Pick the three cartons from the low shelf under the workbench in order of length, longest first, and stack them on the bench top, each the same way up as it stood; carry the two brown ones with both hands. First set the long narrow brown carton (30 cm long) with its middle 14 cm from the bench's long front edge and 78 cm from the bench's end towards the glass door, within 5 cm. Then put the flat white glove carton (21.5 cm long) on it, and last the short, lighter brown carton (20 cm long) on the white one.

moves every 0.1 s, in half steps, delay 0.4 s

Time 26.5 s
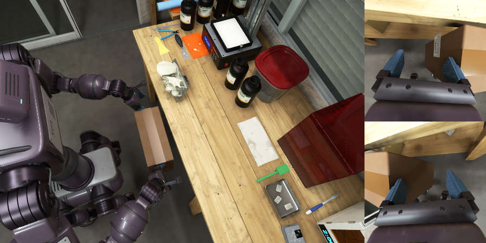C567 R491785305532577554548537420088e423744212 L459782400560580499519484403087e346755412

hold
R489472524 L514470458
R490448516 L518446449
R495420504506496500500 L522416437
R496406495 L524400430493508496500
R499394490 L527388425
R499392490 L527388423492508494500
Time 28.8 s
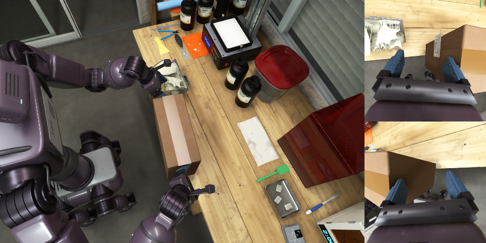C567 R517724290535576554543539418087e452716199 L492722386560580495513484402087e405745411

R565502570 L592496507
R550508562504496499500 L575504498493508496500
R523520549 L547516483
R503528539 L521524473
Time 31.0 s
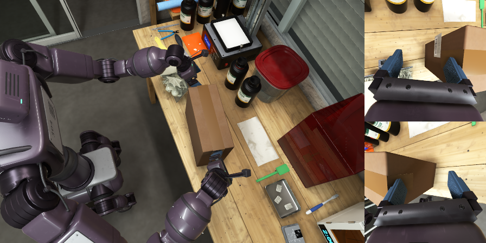C567 R549732304536575555541540418094e471719221 L526729404560579489506481402094e421732415

R414498533472488483500 L438498488520494498500
R412512542472488483500 L433512485523494499500
R413526545472488483500 L425522481525494499500
R418532546471488482500 L421528480524496497500
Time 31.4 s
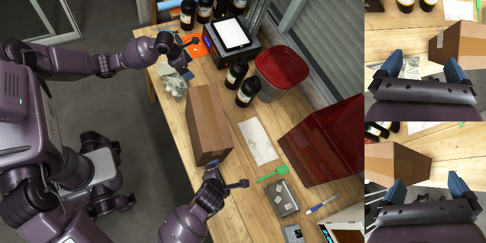C567 R541720293537577552544535417094e467712210 L515717410561578492507484401094e417731422

R423540549473488481500 L415536482522498495500
R429546549475488480500 L415540482517498495500
R436556545475488480500 L421548482513498494500
R443562540475488480500 L428552484511500495500
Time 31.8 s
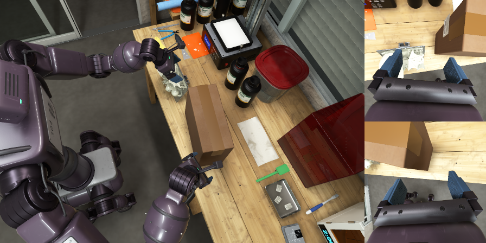C567 R523722301543581539554512417094e467711209 L501718407563578507511500401094e407737424

R448570537475488480500 L436560490509502495500
R453578531477486480500 L444564494506502494500
R459588523477484480500 L455572497503504495500
R464594517476482478500 L465576500499504498500
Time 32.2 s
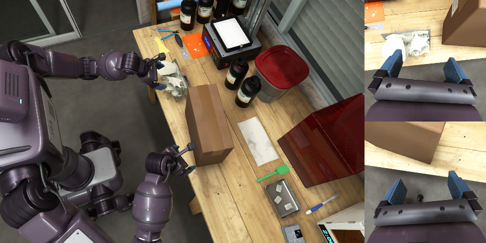C567 R508732311552581528561488421094e469717216 L484727404566573518513513402094e391744425

R470596511479480479500 L472582504498506499500
R476594505480478481500 L477582507496508501500
R484592496482476482500e483512493 L480580508495508504500
R491592490485476484500e486504488 L482578510493508504500
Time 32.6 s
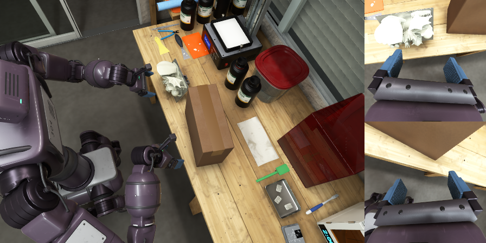C567 R499748317561577519565466432094e467725223 L472740402569570521512517402094e371749425

R498592480485472486500 L482578510492508507500
R504588474488470487500 L480576510490508509500
R512586465488468489500 L481572512489508512500
R519580461491468490500 L483564512487508512500
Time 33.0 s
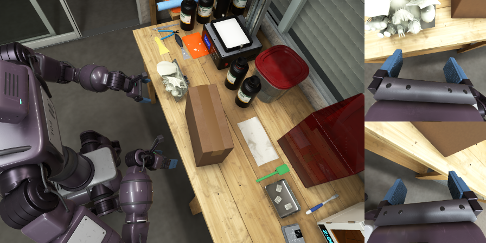C567 R493768319569570518568447449094e463730224 L467757404569571516507515401094e357750424

R524566457492470494500e504474472 L485550511489508512500
R524550461495476497500e510474478 L486538509491506511500
R516526478498486499500e507484488 L494522506494504506500
R506510492
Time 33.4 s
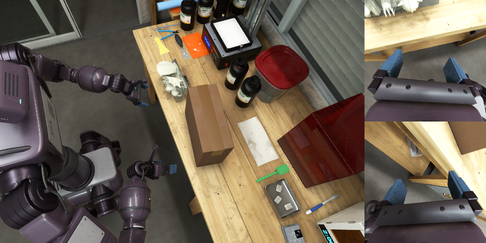C567 R494786314571565527570436469094e460730219 L463773406565576507501508400094e350749425

hold
hold
hold
hold
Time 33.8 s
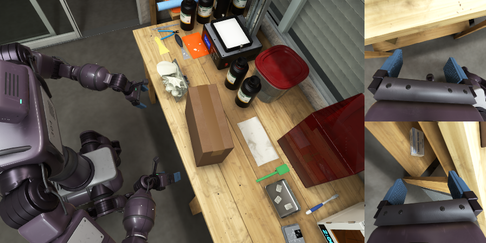C567 R499797306568564536572433485094e460725215 L460781408560580499496501400094e348747429

L500498500
R499498502
hold
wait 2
R500504500 L498504501
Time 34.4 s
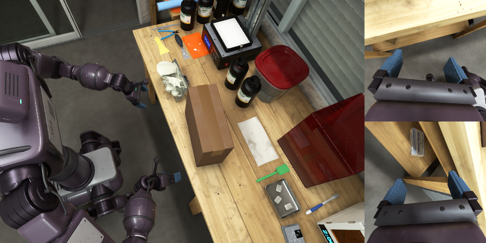C567 R499797306568564536572433485094e460725215 L460781408560580498496501400094e348747429

R498514501e502510501 L498512501501500502500e501508502
R498526499499500502500e504522499 L498524499e501520504
R498536499e508536498 L498536499499500502500e501532504
R498542499e509544495 L498544501e501542502
